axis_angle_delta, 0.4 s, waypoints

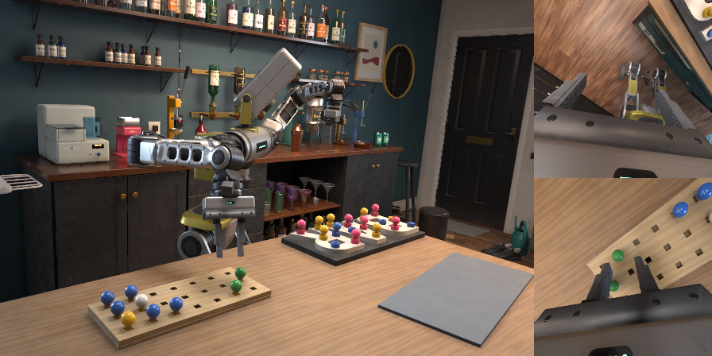R 269 -649 113, 20 -28 -94, -81 -58 0, 37. L 314 254 284, 0 0 -100, 0 -100 0, 110. Base. Camera 619 -1512 473, -30 93 -20, 95 31 6

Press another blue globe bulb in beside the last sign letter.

right position: -5.5 -13.1 -1.6; rotation: -0.09 -0.03 -1.00 18.9
left position: 0.0 0.0 0.0
